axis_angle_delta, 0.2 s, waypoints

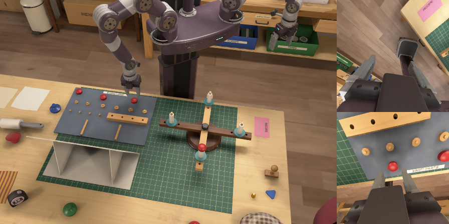R 75 -382 81, 0 1 -100, -57 -82 -1, 49. L 284 344 313, 0 0 -100, 0 -100 0, 94. Base. Camera 1168 -665 1311, -57 25 -78, 42 91 -1

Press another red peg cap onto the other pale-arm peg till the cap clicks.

right position: 0.1 0.0 -0.5
left position: 0.0 0.0 0.0
base: 0.0 0.0 0.0
